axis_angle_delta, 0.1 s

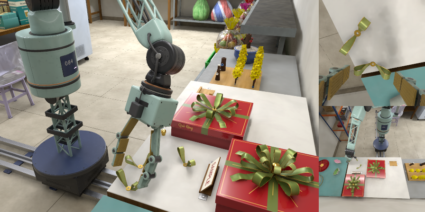R 828 -598 67, -18 -38 -91, 91 -42 -1, 111. Base. Camera 1130 -1101 600, -34 81 -48, 93 38 -1

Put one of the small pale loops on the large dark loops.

position: -0.3 -0.6 -1.4; rotation: -0.44 -0.89 -0.10 0.9; gripper: 10.7
base: 0.0 0.0 0.0
